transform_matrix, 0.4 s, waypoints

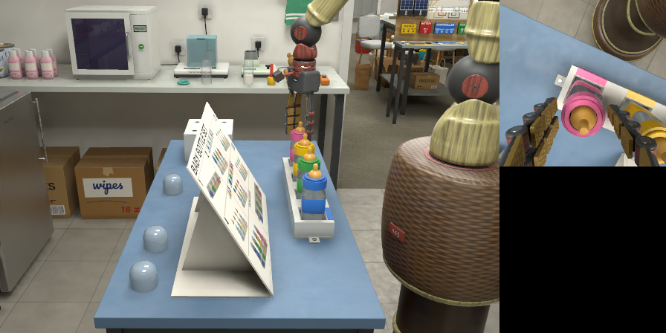R 330 -314 140, 0 0 -100, -11 99 0, 67. Base. Camera 924 867 578, -32 -86 -39, -94 35 1
matrix: -0.994 -0.110 0.005 0.330 -0.110 0.994 -0.001 -0.314 -0.005 -0.002 -1.000 0.140; gripper: 0.067
base: 0.000 0.000 0.000

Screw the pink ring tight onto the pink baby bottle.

matrix: -0.818 -0.576 0.003 0.330 -0.576 0.818 -0.002 -0.314 -0.002 -0.003 -1.000 0.140
base: 0.001 0.001 0.000
